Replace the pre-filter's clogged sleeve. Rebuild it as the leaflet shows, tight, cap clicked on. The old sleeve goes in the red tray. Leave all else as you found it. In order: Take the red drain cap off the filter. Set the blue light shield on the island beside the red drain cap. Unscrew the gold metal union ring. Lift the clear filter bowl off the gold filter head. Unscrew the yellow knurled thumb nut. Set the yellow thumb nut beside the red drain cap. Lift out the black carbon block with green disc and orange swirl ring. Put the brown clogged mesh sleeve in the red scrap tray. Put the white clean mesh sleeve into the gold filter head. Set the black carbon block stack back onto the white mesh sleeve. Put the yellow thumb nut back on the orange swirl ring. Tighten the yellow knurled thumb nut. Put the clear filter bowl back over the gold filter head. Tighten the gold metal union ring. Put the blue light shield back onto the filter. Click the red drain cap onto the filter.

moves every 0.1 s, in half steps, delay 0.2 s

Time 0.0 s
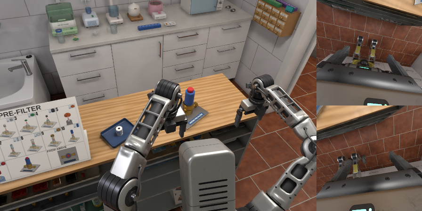C543 R600693429500600500594500533110e629657365 L505662378500600500594500534110e475635319

hold
R500496500 L500496500
R500488500e500488500 L500488500e500488500
R500476500e500474500 L500476500e500474500
R500466500e500464500 L500464500e500464500
R500456500e498460501 L500456500e501460502
R500450500e496456501 L500450500e503460503
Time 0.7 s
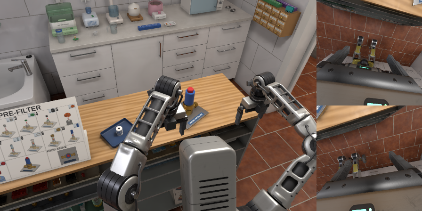C543 R600689429500600500594500533110e629654365 L505658378500600500594500534110e475633319

R500452500e496456501 L500452500e503460503
R500458500e498458501 L500458500e501460502
R500460500e500460500 L500460500e500460500
R500462500e502462499 L500464500e499460498
R500462500e502462499 L500462500e499460498
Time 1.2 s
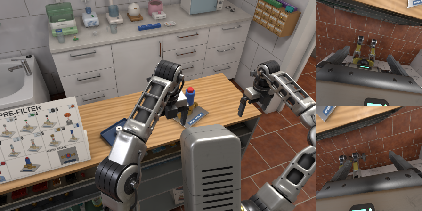C543 R600677429500600500594500533110e628642365 L505645378500600500594500534110e476622319

R500462500e500460500 L500460500e500460500
R500460500e500460500 L500460500e500460500
R500460500e500460500 L500462500e500460500
R500462500e500460500 L500462500e498460501
R500462500e500460500 L500460500e498460501
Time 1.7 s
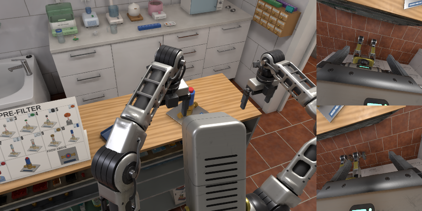C543 R600665429500600500594500533110e628631365 L505634378500600500594500534110e476610319

R500460500e500460500 L500460500e500460500
R500460500e500462500 L500462500e500460500
R500464500e500462500 L500464500e499460498
R500470500e504464501 L500470500e497460497
R500480500e506472500 L500480500e495466495
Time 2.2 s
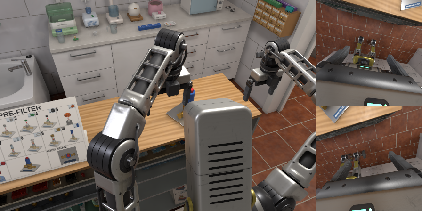C543 R600654429500600500594500533110e628620365 L505623378500600500594500534110e476599319

L500490500
hold
hold
hold
hold
